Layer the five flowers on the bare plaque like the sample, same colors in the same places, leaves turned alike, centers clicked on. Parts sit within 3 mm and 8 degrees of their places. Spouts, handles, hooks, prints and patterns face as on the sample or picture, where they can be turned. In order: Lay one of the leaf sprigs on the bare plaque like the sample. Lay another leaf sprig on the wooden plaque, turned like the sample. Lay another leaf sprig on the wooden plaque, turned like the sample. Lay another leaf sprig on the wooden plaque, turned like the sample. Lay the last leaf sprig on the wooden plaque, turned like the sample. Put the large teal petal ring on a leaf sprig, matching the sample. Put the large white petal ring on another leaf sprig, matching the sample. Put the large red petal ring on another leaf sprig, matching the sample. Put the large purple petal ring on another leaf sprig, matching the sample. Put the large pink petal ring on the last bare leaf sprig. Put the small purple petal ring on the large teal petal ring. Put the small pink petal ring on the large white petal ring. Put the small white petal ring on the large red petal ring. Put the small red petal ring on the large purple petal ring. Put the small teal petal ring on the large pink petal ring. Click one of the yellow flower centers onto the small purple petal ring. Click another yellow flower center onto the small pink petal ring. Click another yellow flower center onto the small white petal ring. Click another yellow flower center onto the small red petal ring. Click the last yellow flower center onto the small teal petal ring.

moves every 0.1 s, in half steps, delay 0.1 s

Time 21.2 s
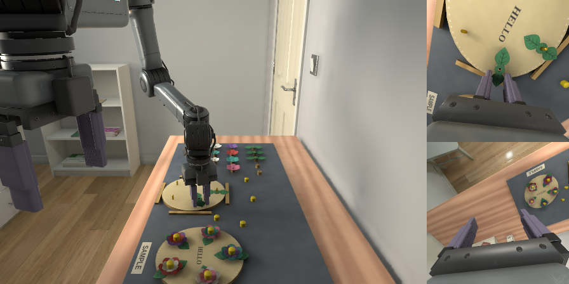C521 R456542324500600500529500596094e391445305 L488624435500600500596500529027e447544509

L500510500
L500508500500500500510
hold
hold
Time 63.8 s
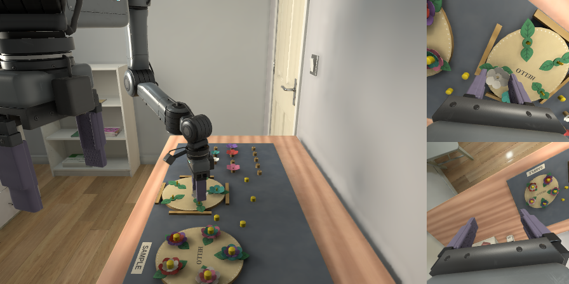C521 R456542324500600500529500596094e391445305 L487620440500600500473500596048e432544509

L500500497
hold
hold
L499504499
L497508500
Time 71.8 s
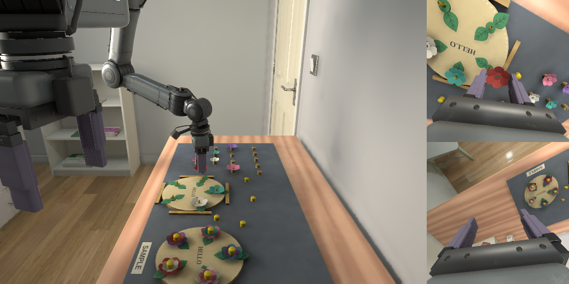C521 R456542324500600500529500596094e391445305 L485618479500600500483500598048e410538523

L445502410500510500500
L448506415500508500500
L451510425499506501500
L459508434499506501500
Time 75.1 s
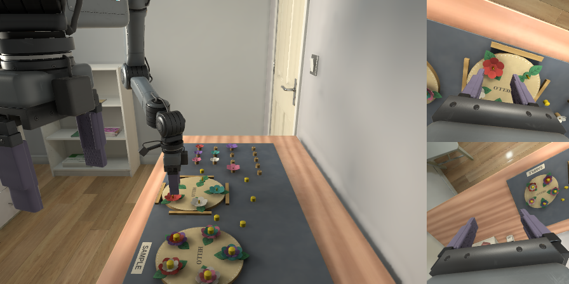C521 R456542324500600500529500596094e391445305 L468619452500600500495500600058e423541527

L544498584500508500500
L547500587500508500500
L548500589500508500500e461492490
L547500590500508500500
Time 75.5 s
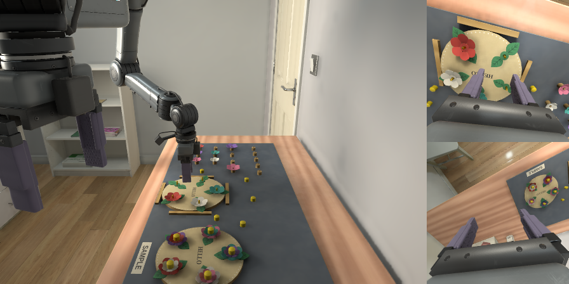C521 R456542324500600500529500596094e391445305 L477619470500600500500500600058e413538529

L548500592500508500500
L548500589500508500500
L548500589501508499500
L548500592501506499500
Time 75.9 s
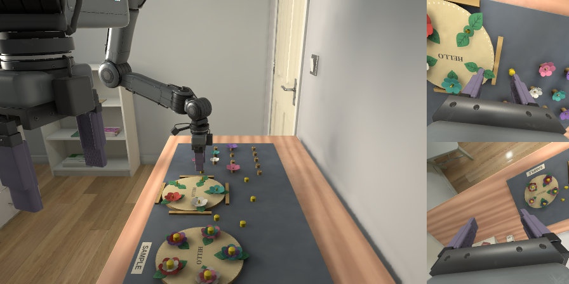C521 R456542324500600500529500596094e391445305 L487619490499600499507501600058e407538521

L548500592500506500500
L547500590500508500500
L547500590501508499500
L547500590503508500500
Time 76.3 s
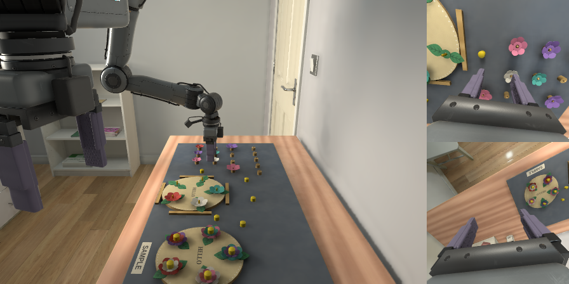C521 R456542324500600500529500596094e391445305 L497619510500600499513501599058e412540512

L548500589503508500500
L549500590500508500500
L547500590500506500500
L544502581501506499500
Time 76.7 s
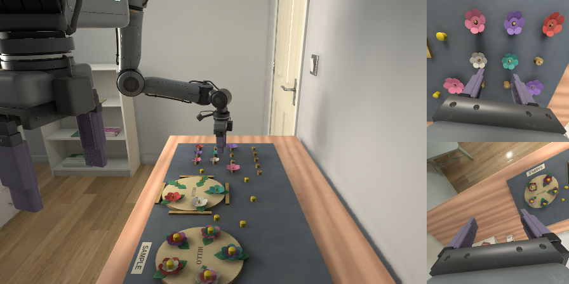C521 R456542324500600500529500596094e391445305 L507619530500600500519501598058e425543512

L539506576501506499500
L532506562500506500500
L525504548e538494539
L517504531501502501500e523494531
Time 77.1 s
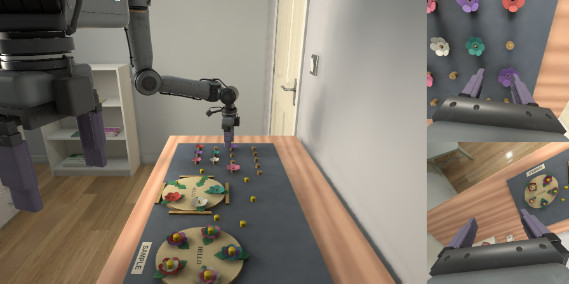C521 R456542324500600500529500596094e391445305 L516620546500600499524500597058e437543519

L510504520
L505502506500502500500
L500500503
hold
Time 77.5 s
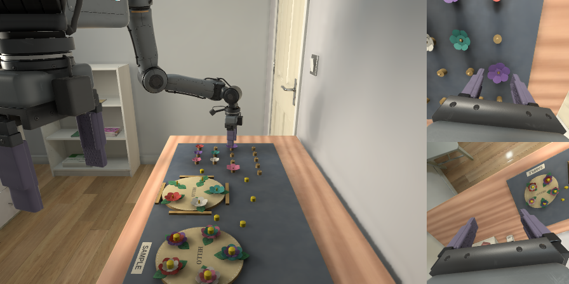C521 R456542324500600500529500596094e391445305 L519621551499600500525500597058e441543523

hold
L500506500
L499514501
L499520501
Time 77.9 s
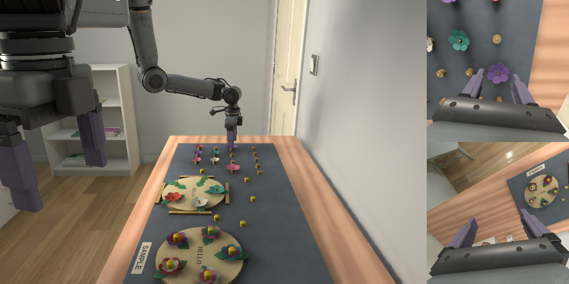C521 R456542324500600500529500596094e391445305 L519621551500600500525500597058e441542524

L500522500
L500518500
L500510500501500499490
hold
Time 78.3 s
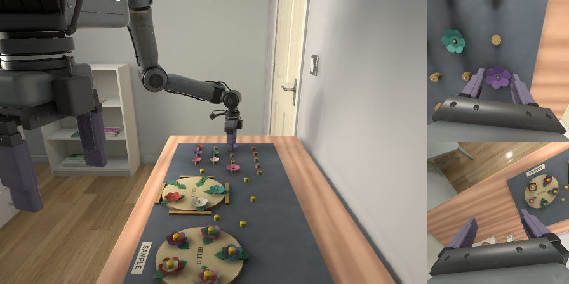C521 R456542324500600500529500596094e391445305 L518626552500600500525500597058e441542526

hold
L500496500
L500496500
L500498500
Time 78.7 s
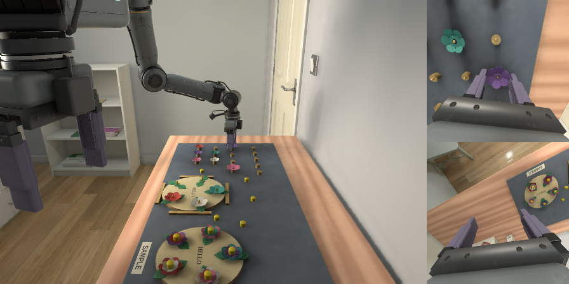C521 R456542324500600500529500596094e391445305 L518625552500600501525499597048e440542526

L500496500
L500494500
L500492500
L501484499
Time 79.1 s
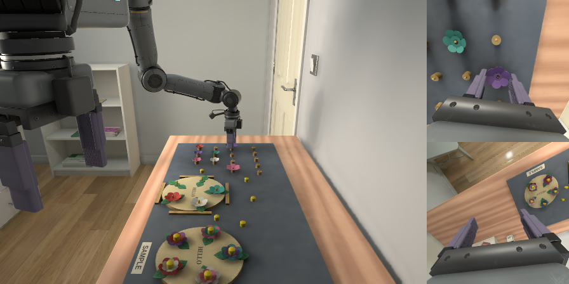C521 R456542324500600500529500596094e391445305 L518625552500600501525499597048e440542526

L500478497
L493476490
L487478480
L472484460499498501500
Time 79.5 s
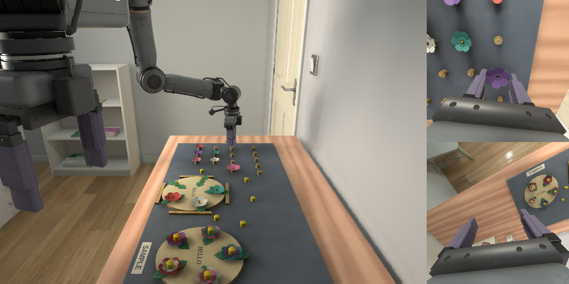C521 R456542324500600500529500596094e391445305 L517620550500600501525499597048e440543523

L462488443
L451496425500498500500
L446500417500496500500
L442502412500496500500
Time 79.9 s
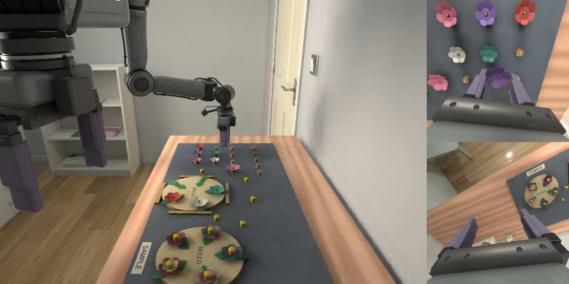C521 R456542324500600500529500596094e391445305 L509618536500600500524500597048e430544514

L443500414500496500500
L443500417
L443500414500498500500
L445500412499496499500
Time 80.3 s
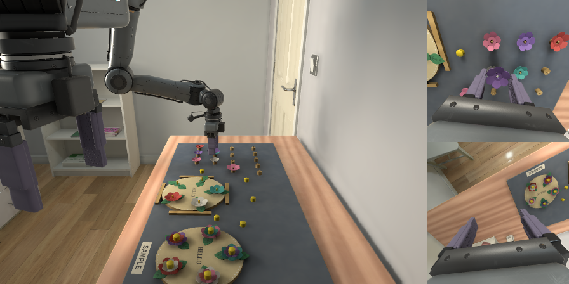C521 R456542324500600500529500596094e391445305 L496617517500600501521499598048e414541512

L445502415497496500500
L445502415499496501500
L446500414500496500500
L443500414
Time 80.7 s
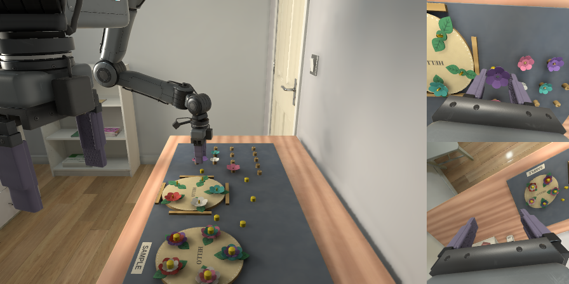C521 R456542324500600500529500596094e391445305 L484618498500600500518500598048e403536520

L443504414499498501500
L447506418499496501500
L454508426
L460508441499498499500
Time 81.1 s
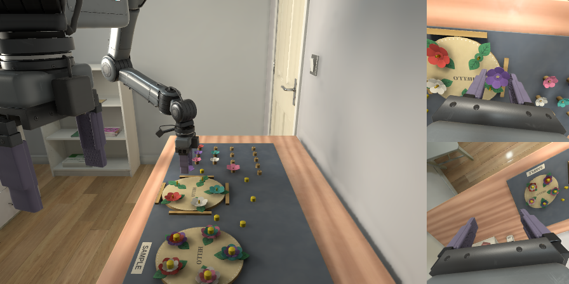C521 R456542324500600500529500596094e391445305 L472618479500600500515500599048e406534533

L468508453
L479508468
L488504481
L493502493
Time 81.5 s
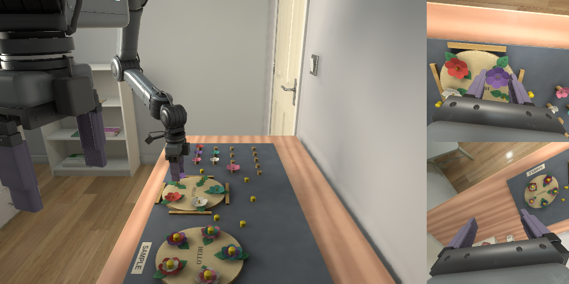C521 R456542324500600500529500596094e391445305 L467620470501600500514500599048e413535537

L497500497
hold
hold
hold
L499504501
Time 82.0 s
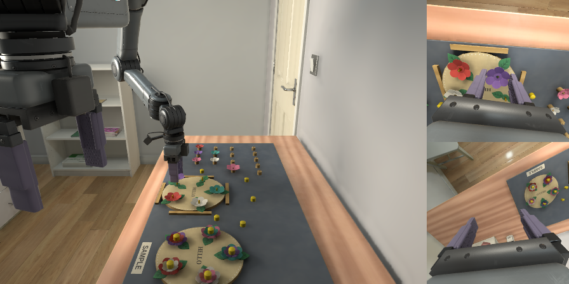C521 R456542324500600500529500596094e391445305 L466620470500600500514500599048e413535537

L499510501
L499514501501498501500
L500514500
L501516499500500500500
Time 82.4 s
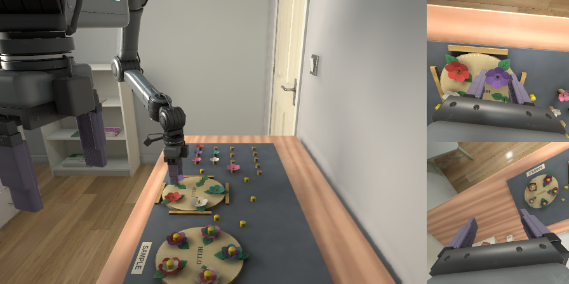C521 R456542324500600500529500596094e391445305 L466622470500600500514500599048e413535536

L500516500
L500512500
L500508500500500500510
hold
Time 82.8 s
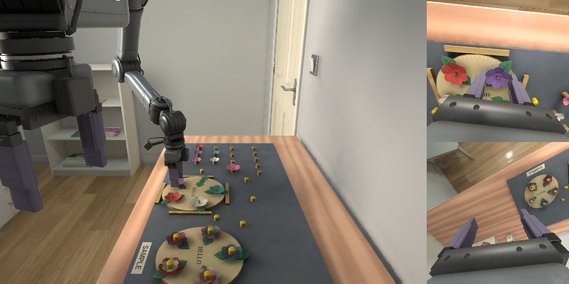C521 R456542324500600500529500596094e391445305 L466625470500600500514500599048e414536535

hold
hold
hold
L500498500
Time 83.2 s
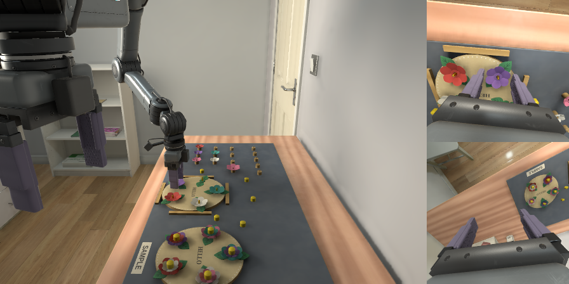C521 R456542324500600500529500596094e391445305 L466626470500600500514500599058e414536535

L500492500
L500484500
L501480501
L508478506500502500500
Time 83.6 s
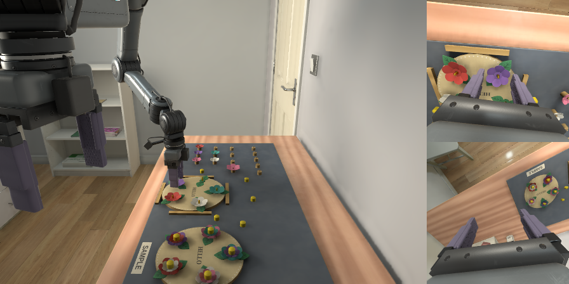C521 R456542324500600500529500596094e391445305 L466624470500600500514500599058e414536536

L521478511500504500500
L540482520500508500500
L558490528500514500500
L572494537500518500500
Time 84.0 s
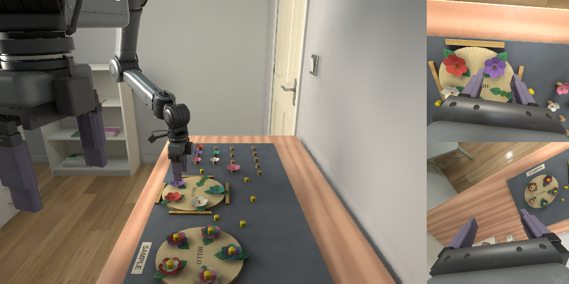C521 R456542324500600500529500596094e391445305 L471619472500600500517500599058e411535535

L580498544500518500500
L584500545500520500500
L586500544500520500500
L586500544500520500500
